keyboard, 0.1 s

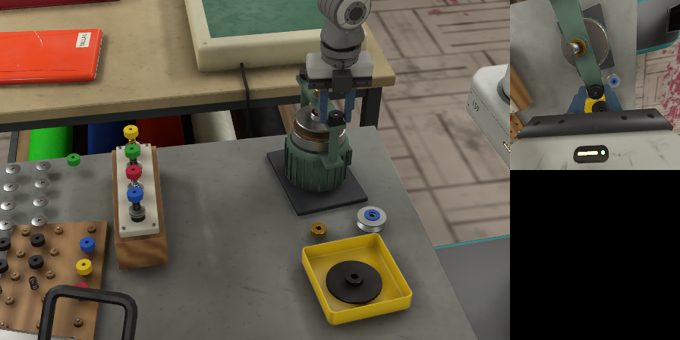R 144 805 1126, 0 100 0, 100 0 7, 34. Base. Camera 1020, 0 64 77, 100 0 0

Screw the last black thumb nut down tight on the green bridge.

> q13
